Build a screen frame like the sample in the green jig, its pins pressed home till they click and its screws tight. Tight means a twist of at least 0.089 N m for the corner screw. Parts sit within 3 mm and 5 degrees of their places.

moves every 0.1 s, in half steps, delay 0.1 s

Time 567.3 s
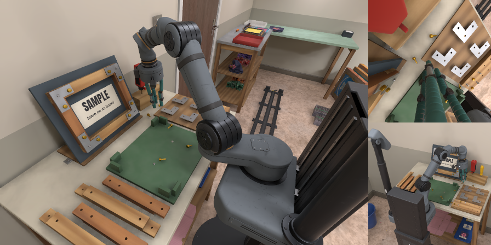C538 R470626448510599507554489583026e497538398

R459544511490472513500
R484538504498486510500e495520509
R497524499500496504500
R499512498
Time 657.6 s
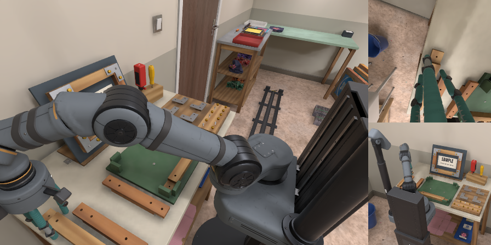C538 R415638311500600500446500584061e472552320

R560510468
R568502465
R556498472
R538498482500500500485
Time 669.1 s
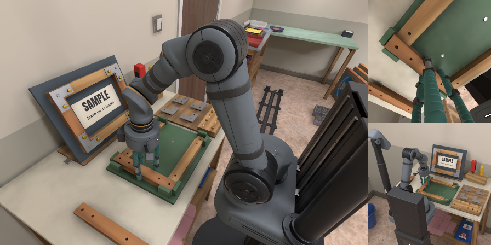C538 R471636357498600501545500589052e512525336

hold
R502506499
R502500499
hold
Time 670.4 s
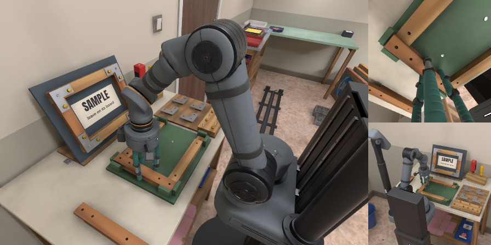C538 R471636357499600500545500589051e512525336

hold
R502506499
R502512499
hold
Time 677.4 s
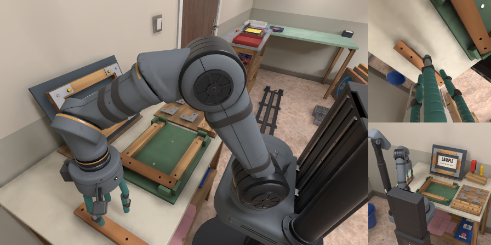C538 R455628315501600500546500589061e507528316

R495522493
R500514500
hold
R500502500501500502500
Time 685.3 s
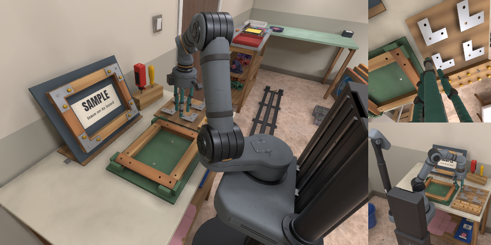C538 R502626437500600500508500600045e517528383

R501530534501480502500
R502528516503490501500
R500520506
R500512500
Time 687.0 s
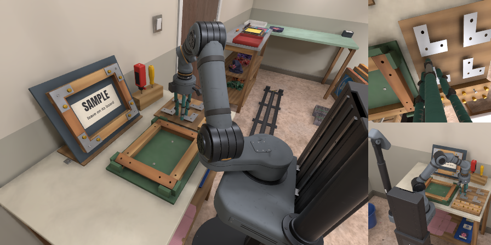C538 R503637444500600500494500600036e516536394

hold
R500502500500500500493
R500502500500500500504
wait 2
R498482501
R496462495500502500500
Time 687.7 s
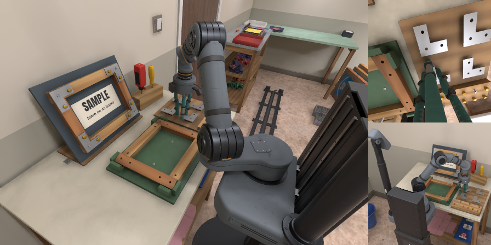C538 R503637444500600500494500600036e516536394

R480446474500514500500
R461442449500528500500
R445458425499542498500
R435480412499554498500
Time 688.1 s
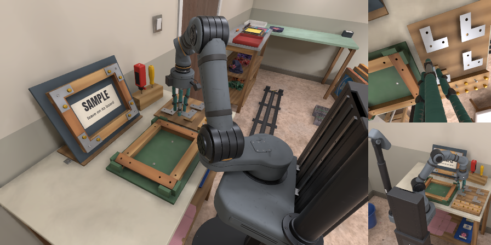C538 R498627438499600500506500600036e515531386

R432494411499562498500
R435498417498564501500
R438500420498564501500
R441500421498564501500
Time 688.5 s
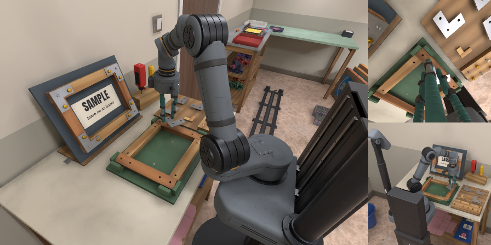C538 R484624419500600500549500587036e510528371

R440498419500564500500
R437498418500566500500
R435500417498564501500e482510451
R434500415499562503500e480514452
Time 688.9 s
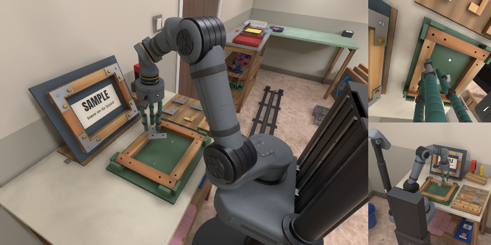C538 R470624401500600501584500554036e506528360

R439502417501556502500
R445508425500546500500
R459516448498532501500
R473520468498520501500
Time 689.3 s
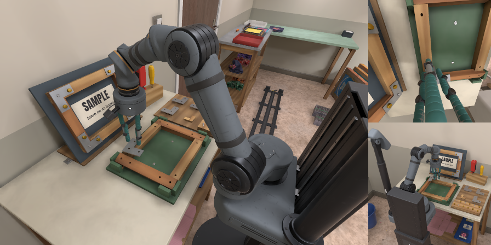C538 R457625383500600501599500515036e501531350

R489518485499510503500
R498512496
R501506502
R500504500
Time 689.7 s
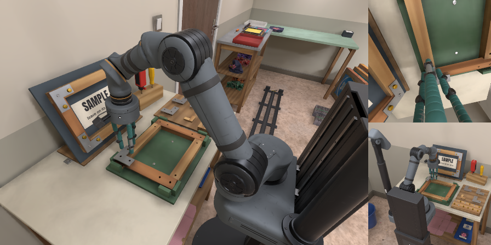C538 R453629378499600500600501505036e499532349

hold
hold
hold
R498506501
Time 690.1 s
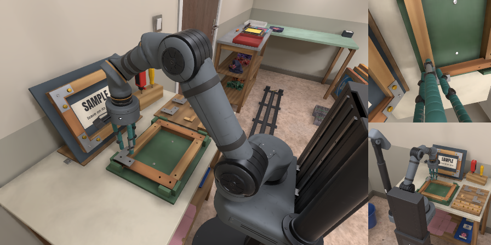C538 R453630378499600500600501505036e499532349

R496514502
R498516501
R498516501500502500500
R497512499
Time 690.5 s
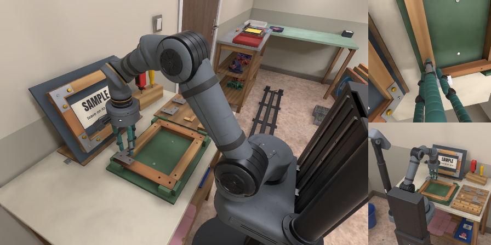C538 R453632378499600500600501505036e498533349

R497510499
hold
hold
R499504498
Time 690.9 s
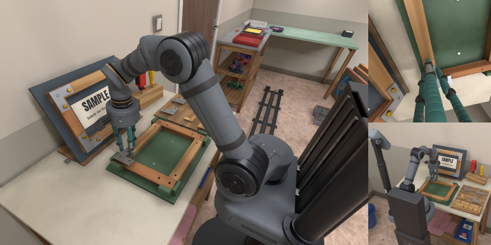C538 R452633378499600500600501504036e498534350

R502492499
hold
hold
R500504500
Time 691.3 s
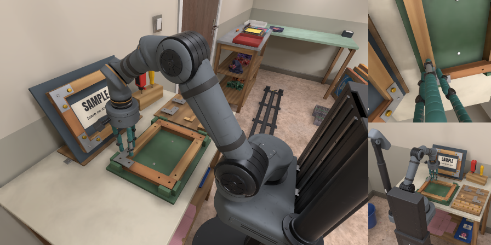C538 R453632378499600500600501505036e498534349

R500510500
hold
hold
R500504500500500500510
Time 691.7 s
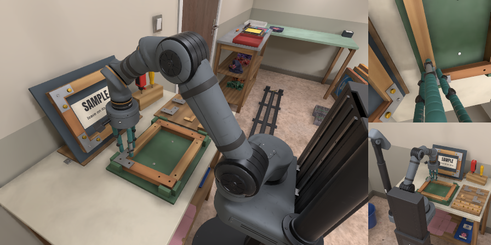C538 R452633378499600500600501505036e498534350

R500504500500500500508
hold
hold
R501500502
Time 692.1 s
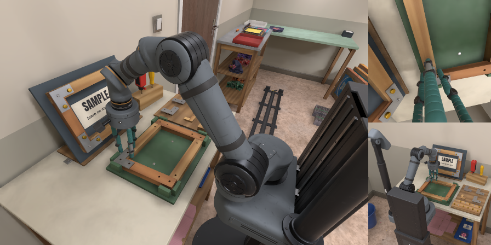C538 R452633378499600500600501504043e498534349

R502484504
R505466511
R520460537
R535468568
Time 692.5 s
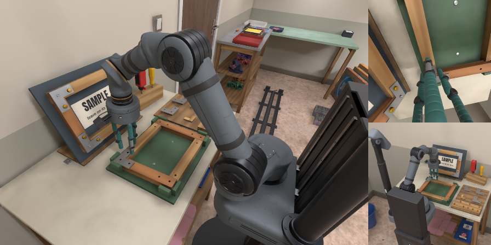C538 R454629380499600500600501505044e499532349

R545482587
R548494593
R547498591
R548500593
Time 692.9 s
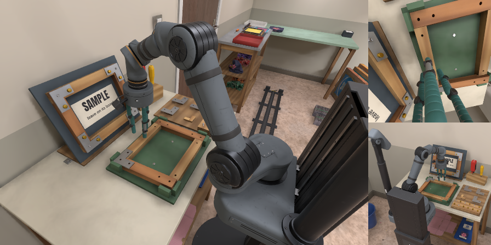C538 R463625399499600500600501505044e503530359

R548500595e511512556
R549500597
R550500594
R548500593
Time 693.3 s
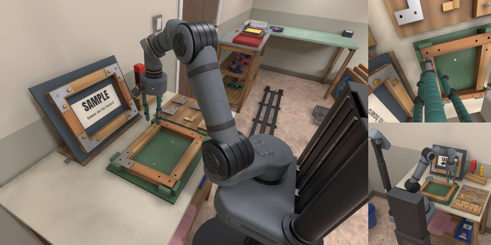C538 R474625420499600500600501505044e505532372

R548502593
R548502593502498499500
R547502591
R547502591
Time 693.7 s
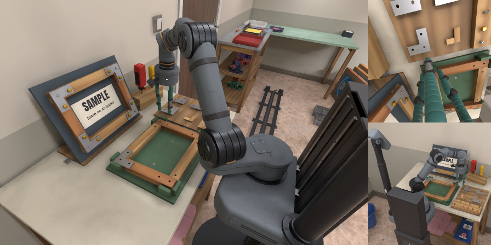C538 R485625441500600500600500505044e508535387

R546508589
R543516582
R530526557
R518530532
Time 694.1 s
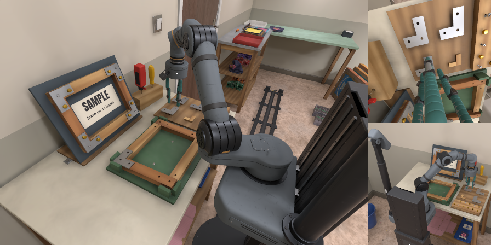C538 R495628459500600500600500505044e511540403

R505524513e500520511
R499516503
R499508498
R499504498
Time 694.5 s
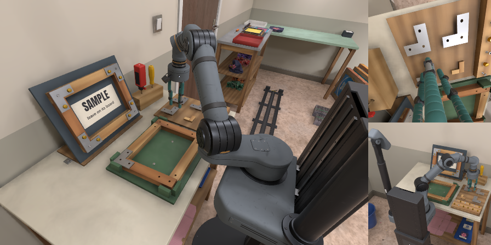C538 R496633462499600500600501505044e512544407

hold
hold
hold
R501510502
R499522503
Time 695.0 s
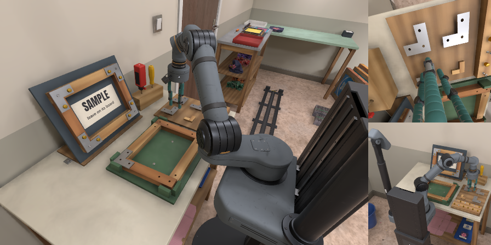C538 R496633462499600500600501505044e512544407

R498522501
R500516500500500500486
R502508499
R500504500
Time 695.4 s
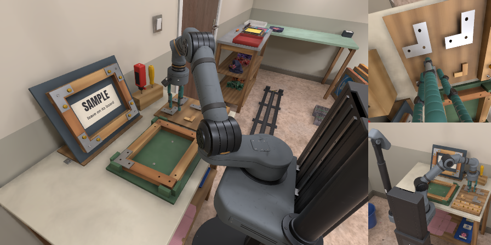C538 R496637462499600500600501505043e512546408

hold
hold
hold
R500502500500500500493
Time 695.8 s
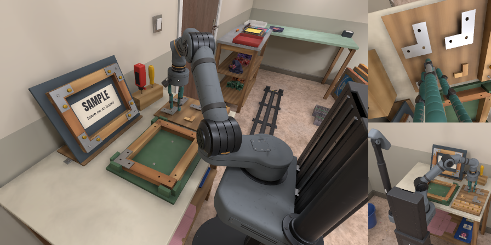C538 R496637462499600500600501505036e512546408

hold
R500502500500500500504
hold
R500490500
R500470500
R506452482500490500500
R516442454500470500500
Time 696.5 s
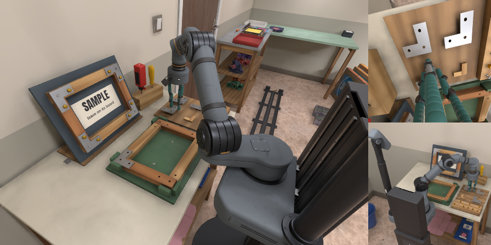C538 R496635462500600500600500505036e512545407

R521450431500450500500
R521470422499438498500
R521490422497434497500
R521498426497434497500
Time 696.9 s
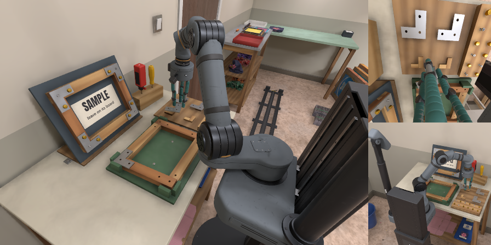C538 R500625449499600502592500539036e515534394

R522498428497432499500
R520498429497432499500
R520500429497432499500
R522500428497434499500
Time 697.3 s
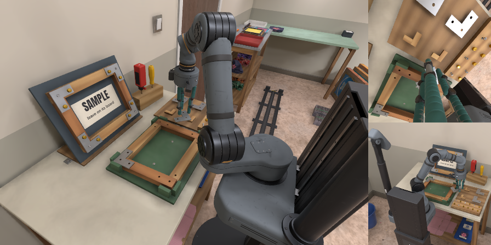C538 R505624433500600501561500579036e518527380

R523500425497436499500
R523504421497434499500
R520510429499444498500
R515518448499462498500
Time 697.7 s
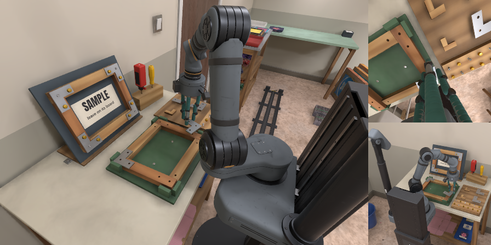C538 R509625416499600501514500599036e522522366

R509520470497478499500
R504518488
R501512497e501508502
hold
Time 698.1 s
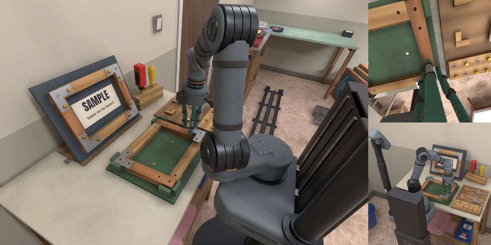C538 R512629409500600500495500600036e523522362

R500500500
hold
hold
hold
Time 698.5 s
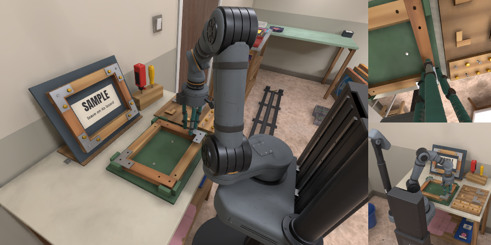C538 R512630409500600500495500600036e523522362

R500506500
R501514502
R501516502
R500512500
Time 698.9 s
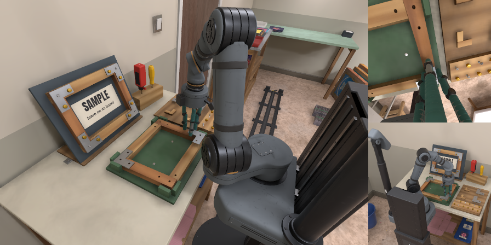C538 R512632409500600500495500600036e523523363

R502508499
R504506500
hold
hold
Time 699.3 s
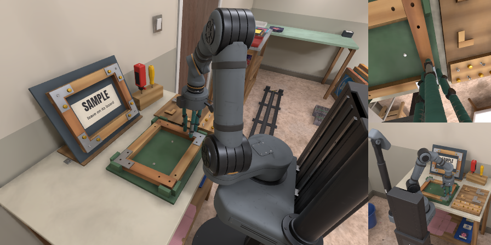C538 R512634409500600500495500600036e523524364

hold
R500500500500500500510
R500500500500500500508
hold
hold
